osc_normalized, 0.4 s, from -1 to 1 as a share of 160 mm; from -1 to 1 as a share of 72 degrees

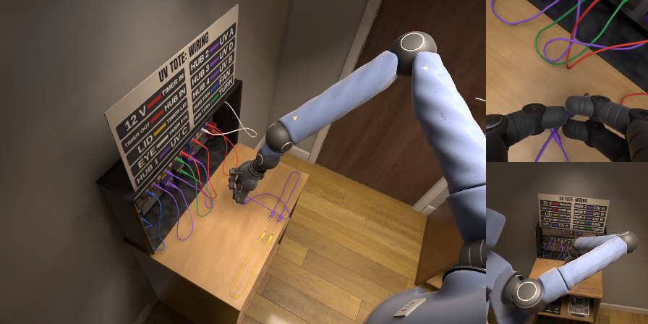R 768 -131 93, 32 21 -92, 78 -61 13, 0, tips 0 -11 158, 15 7 158, -15 5 160. Base. Camera 311 341 1132, 41 -45 -79, -68 -73 7

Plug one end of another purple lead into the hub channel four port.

[-0.067, 0.133, 0.615, 0.034, -0.050, 0.013, 1.00, 0.000, 0.026, -0.011, 0.000, -0.023, -0.009, 0.000, -0.018, -0.008, 0.000, 0.000, 0.000]
